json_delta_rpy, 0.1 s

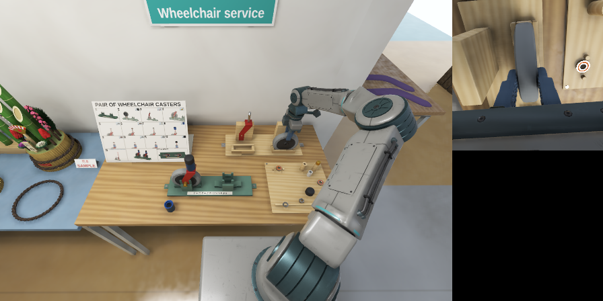R 649 -147 114, 0 0 -100, -100 -1 0, 26. Base. Head 0 51. Camera 0 150 799, 63 0 -78, 0 -100 0

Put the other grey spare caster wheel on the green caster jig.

{"arm": {"position": {"x": -0.8, "y": 0.0, "z": 8.0}, "grip": 0.00}}
